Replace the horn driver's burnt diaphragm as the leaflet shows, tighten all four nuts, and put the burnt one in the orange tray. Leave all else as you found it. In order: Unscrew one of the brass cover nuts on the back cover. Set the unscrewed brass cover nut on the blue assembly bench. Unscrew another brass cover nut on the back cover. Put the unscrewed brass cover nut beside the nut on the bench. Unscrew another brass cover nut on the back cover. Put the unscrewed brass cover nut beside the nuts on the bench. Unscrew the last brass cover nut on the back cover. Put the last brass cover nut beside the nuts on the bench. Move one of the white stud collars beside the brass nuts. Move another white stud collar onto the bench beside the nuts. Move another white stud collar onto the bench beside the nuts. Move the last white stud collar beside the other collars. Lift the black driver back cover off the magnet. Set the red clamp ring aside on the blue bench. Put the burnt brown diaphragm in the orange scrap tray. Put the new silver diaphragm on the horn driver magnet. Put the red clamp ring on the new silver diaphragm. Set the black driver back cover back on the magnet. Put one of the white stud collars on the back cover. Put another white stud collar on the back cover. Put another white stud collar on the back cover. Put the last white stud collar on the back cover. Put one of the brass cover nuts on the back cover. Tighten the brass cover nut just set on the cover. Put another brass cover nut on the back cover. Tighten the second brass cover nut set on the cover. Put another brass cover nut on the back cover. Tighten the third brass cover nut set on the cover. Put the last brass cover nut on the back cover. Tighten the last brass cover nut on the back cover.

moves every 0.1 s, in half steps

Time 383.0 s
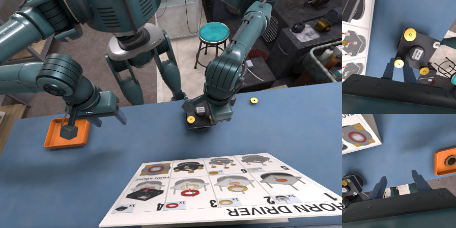C563 R445607300500600498400500495067e370558310 L522627307500600499485501599023e556580374

L498500501502562499500e499488496
L498500501502554499500
L498500501500552500500
L498500501500552500500
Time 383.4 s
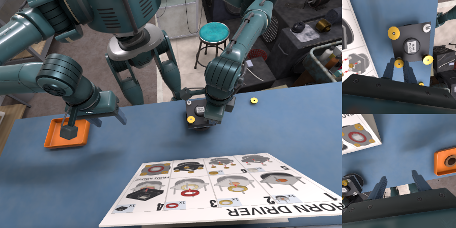C563 R445607300500600498400500495067e370559310 L522627307500600499536501593023e557578374

L498500501500552500500
L498500501500554500500
L498500501500548500500
L500500500500534500500
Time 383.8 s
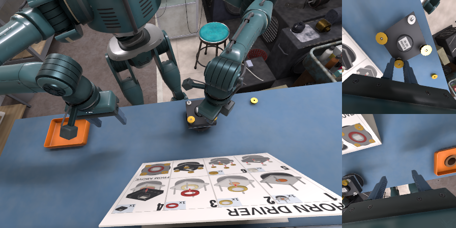C563 R444607300500600498400500495067e370559310 L521627308500600499567501574024e557578374

L502500499500524500500
L502500499500518500500
L500500500500516500500
L500500500500518500500
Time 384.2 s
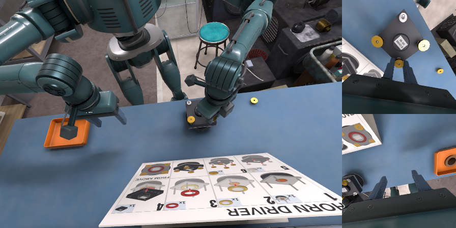C563 R445607300500600498400500495067e370559310 L521627307500600499578501563023e557578374

L500500500500522500500
L500500500500534500500
L500500500500546500500
L500500500500552500500
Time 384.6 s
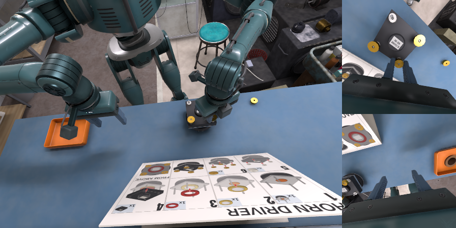C563 R445607300500600498400500495067e370559310 L521627307500600499591501542022e557578374

L500500500500548500500e501492502
L500500500500484500500
hold
hold
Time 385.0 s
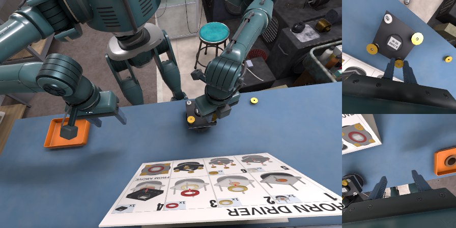C563 R445607300500600498400500495067e370558310 L521627307500600499592501539022e557577374

L500500500500496500500
hold
L500500500500498500511
hold
hold
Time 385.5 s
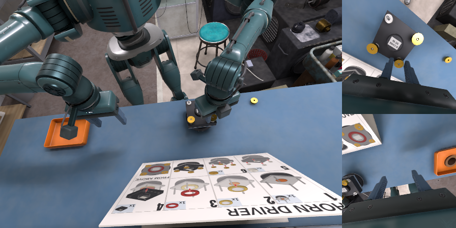C563 R445607300500600498400500495067e370558310 L521627307500600499592501539033e557577374

L500500500500498500500
L500496500
L500486500
L508478504500488500500
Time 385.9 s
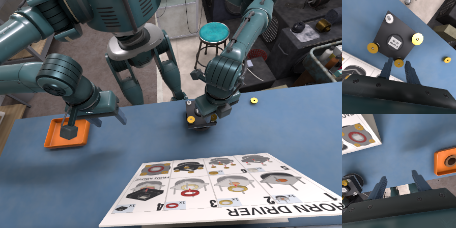C563 R445607300500600498400500495067e370558310 L521625307500600499592501540033e557577374

L525480515500464500500
L548486528500438500500
L571490540500412500500
L586494549501396502500
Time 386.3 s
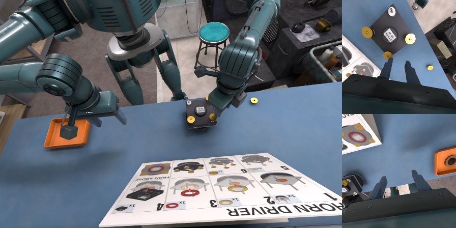C563 R445607300500600498400500495067e370558310 L531622313500600499566501575033e563576381

L595498554501390502500
L594504555500392500500
L592512554502392499500e536502574
L584526550503390500500e528504563
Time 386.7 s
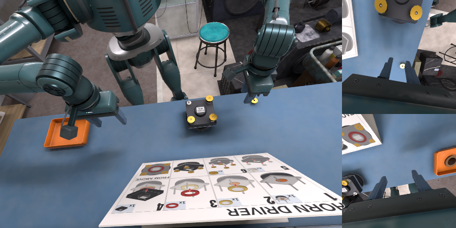C563 R444607300500600498400500495067e370559310 L552623325500600499490501599033e572578397

L567544538501390502500e519512552
L548560528500390500500
L529564517502390499500
L515554509502400499500
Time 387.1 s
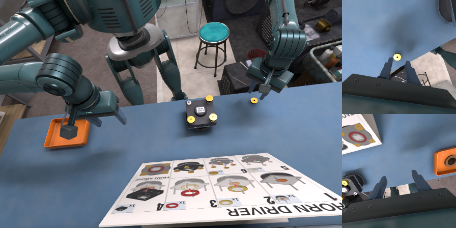C563 R445607300500600498400500495067e370559310 L563634331499600499420500560033e575582405

L505538503500420500500
L501524502500444500500
L500512500500470500500
L499504498500488500500
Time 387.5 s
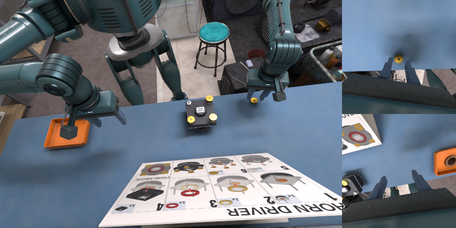C563 R445607300500600498400500495067e370559310 L564640331500600499402500520033e575585406

hold
L500502500
hold
L500500500
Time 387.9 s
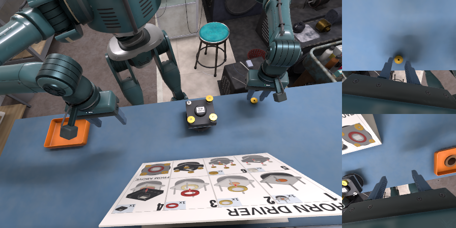C563 R445607300500600498400500495067e370559310 L564640331500600500402500518033e575585406

L500500500
L502504496
L502510496
L500512497
L500512500
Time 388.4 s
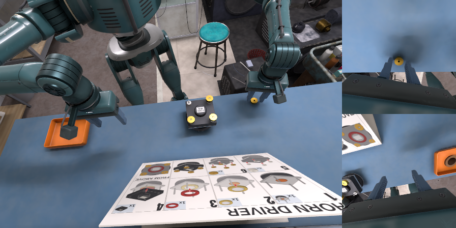C563 R445607300500600498400500495067e370559310 L564642331499600500402500518033e574586405

L500510500
L500510500
L500508500
hold
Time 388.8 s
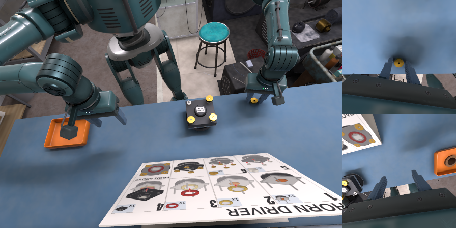C563 R445607300500600498400500495067e370559310 L564644331499600500402500518033e574586405

hold
L500500500499500498482
hold
L500500500500500500500
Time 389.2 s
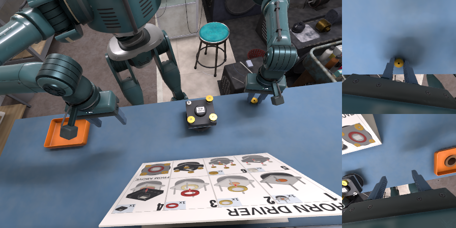C563 R445607300500600498400500495067e370559310 L564644331500600499402500518025e574586405

hold
hold
L500500500500500500492
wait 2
L500488500
L500472500500496500500
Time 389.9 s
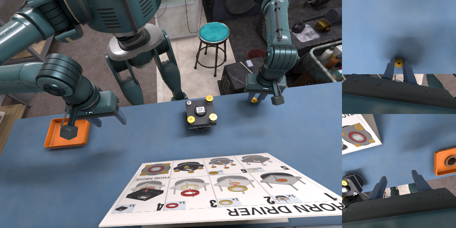C563 R445607300500600498400500495067e370559310 L564644331500600499402500518022e574586405

L496452498500480500500
L486438499500460500500e503474495
L459426494500438500500
L432424493500420500500
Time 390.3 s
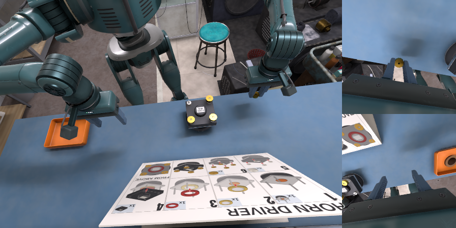C563 R445607300500600498400500495067e370559310 L560631330500600499400500490022e575582404

L404440490501412502500
L389458487501410502500
L381476486501412502500e474496439
L378488486500412500500
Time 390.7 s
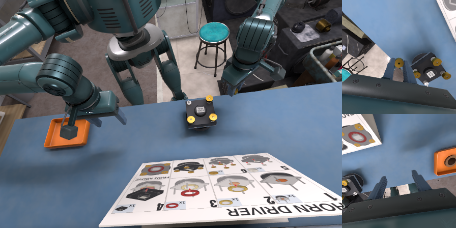C563 R445607300500600498400500495067e370559310 L537621328500600499427499432022e571580394

L376496487500412500500
L382502488500410500500
L397504488498410501500e462490443
L414504490498414501500e469482456
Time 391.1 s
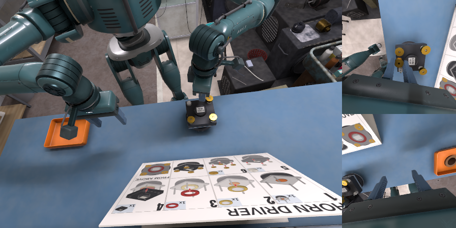C563 R444607300500600498400500495067e370559310 L515621326500600500476500403022e562581380

L441504494498428501500
L463506496501444502500
L483504498501466502500
L492502499500486500500
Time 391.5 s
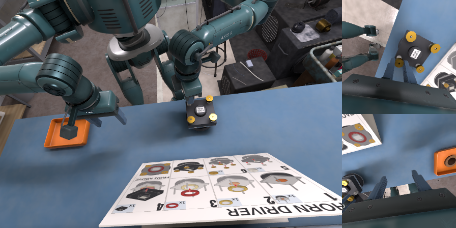C563 R445607300500600498400500495067e370559310 L503622325500600500526500403022e557580375

L497502500
hold
hold
L500500500500498500500
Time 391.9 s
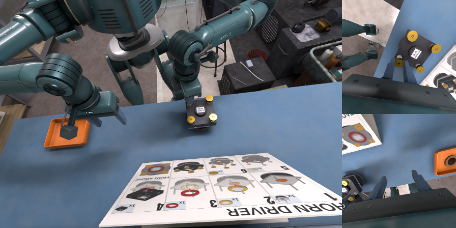C563 R445607300500600498400500495067e370559310 L502622325500600499527499404022e557581375

hold
hold
hold
L500502500
L502504499
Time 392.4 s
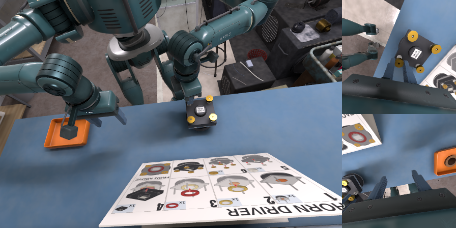C563 R445607300500600498400500495067e370559310 L502622325500600499528499404022e557581374

L502508499
L500510500
L500512500
L500512500
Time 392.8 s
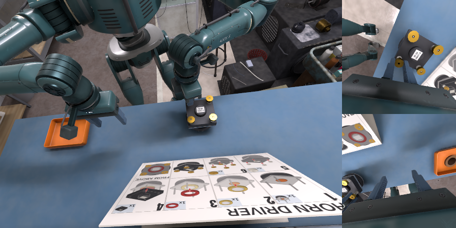C563 R444607300500600498400500495067e370559310 L502625324500600499528500404022e557582375

L500512500
hold
hold
L500504500500548500500
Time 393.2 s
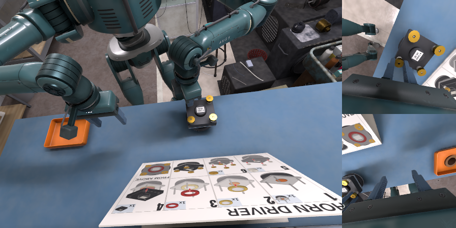C563 R444607300500600498400500495067e370559310 L502626324500600499528499404022e557582375

L501504502500594500500
L501504502500614500500e507490505
L501504502500614500500
L500504500500614500500
